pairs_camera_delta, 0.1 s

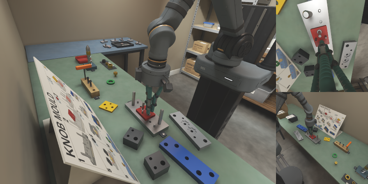R 48 72 596, -8 83 55, 42 -47 78, 8. Base. Camera 1266, 7 -83 -55

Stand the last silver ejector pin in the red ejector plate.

position x=+0 y=+3 z=+2 grip=-8
